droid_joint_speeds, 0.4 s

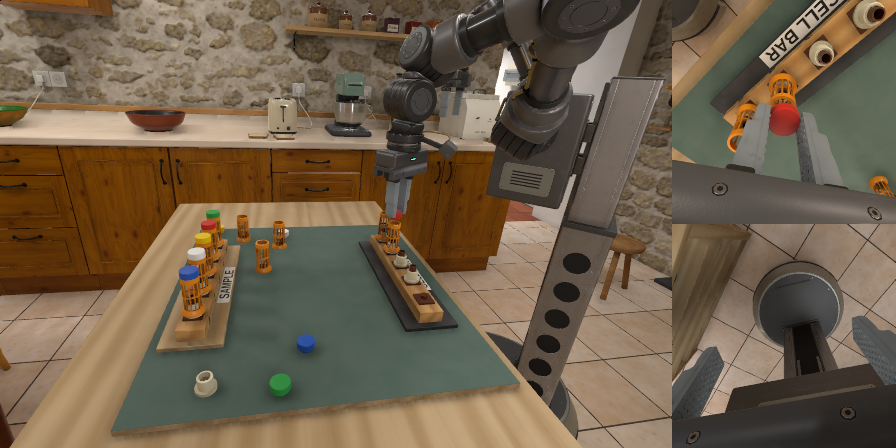R joints 149 3 -96 112 -57 52 -147, 317 14 1144, 0 0 -100, 0 -100 0, 110. L joints 26 130 -32 135 -63 23 111, 225 542 985, 0 0 -100, 17 98 0, 24. Torso joints 646. Base. Camera -49 1160 1222, 52 -77 -38, -82 -58 5

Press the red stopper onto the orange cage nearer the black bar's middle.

[0.00, 0.00, 0.00, 0.00, 0.00, 0.00, 0.00, 0.00, 0.00, -0.03, -0.02, 0.02, 0.01, -0.04, 0.02, 0.99, 0.000, 0.000, 0.000, 0.000]
